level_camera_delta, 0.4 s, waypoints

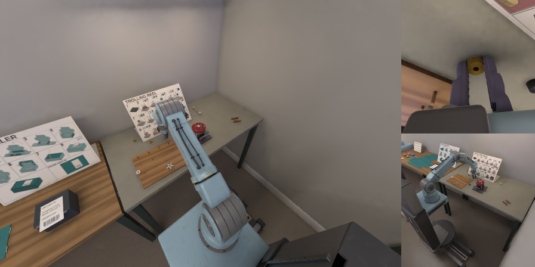R -251 697 678, 0 100 0, 13 0 99, 18. Base. Camera 1512, 0 70 71, 100 0 0

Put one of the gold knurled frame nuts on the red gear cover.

R500495500500499500492 B500500500
